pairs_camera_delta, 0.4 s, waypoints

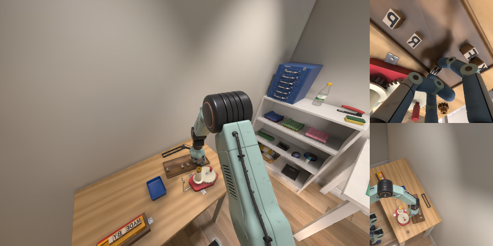R 75 260 806, 1 82 57, 77 -37 52, 33, tips 0 29 102, 19 11 147, -20 11 148. Base. Camera 707, 0 -82 -57

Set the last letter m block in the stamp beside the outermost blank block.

grip=-7 thumb thumb_x=+0 thumb_y=+0 thumb_z=+0 index index_x=-6 index_y=-3 index_z=+1 middle middle_x=+6 middle_y=-4 middle_z=+0
